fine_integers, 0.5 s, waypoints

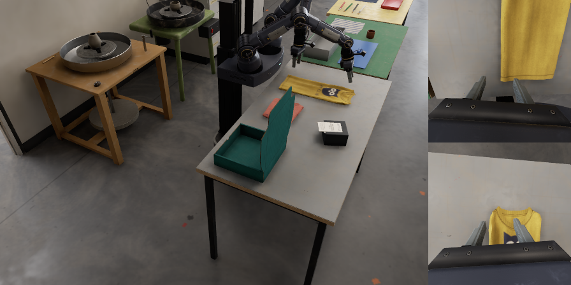R 639 34 109, 32 1 -95, 17 -98 5, 58. L 287 67 102, 0 -4 -100, -8 -100 4, 58. Base. Camera 956 -1960 1221, -42 64 -65, 85 52 -4
63911,3415,10936,30679,2731,5083,5826,28658,6745,10245,30956,-1286,73,5818,0,0,0

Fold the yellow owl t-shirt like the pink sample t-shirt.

59873,-8125,12314,29002,11695,3121,5826,35433,9145,11185,29109,-10115,322,5818,0,-1,1
